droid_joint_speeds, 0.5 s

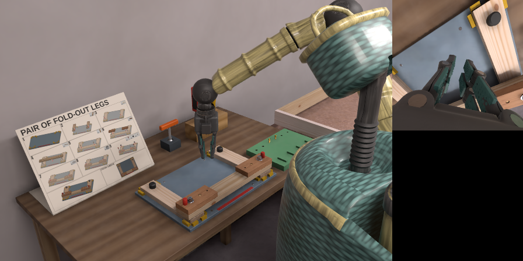R joints 131 21 45 105 125 59 92, 710 -41 95, 0 1 -100, -56 -83 -1, 19. Torso joints 504. Camera -418 644 862, 77 -44 -46, -52 -85 -5

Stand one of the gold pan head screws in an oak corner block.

[0.10, 0.37, -0.18, 0.11, -0.12, 0.05, -0.24, 0.83, 0.000]
